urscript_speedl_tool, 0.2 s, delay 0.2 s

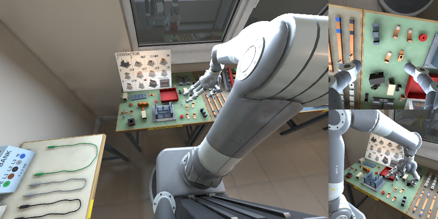R 257 544 478, -1 100 0, -98 -1 -20, 85, tips 0 -55 176, 30 122 160, 0 53 178, -30 122 160. Base. Head -3 56. Camera 703, 0 83 56, 100 0 0

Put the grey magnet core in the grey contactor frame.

speedl(in_tool([0.046, -0.023, 0.048, -0.01, 0.02, -0.08]), a=5)
rq_move(147)
set_thumb([0.000, 0.010, 0.000])
set_index([0.000, 0.000, 0.000])
set_middle([0.000, -0.019, 0.000])
set_ring([0.000, 0.000, 0.000])
set_base([0.000, 0.000, 0.00])
set_head([0.00, 0.00])
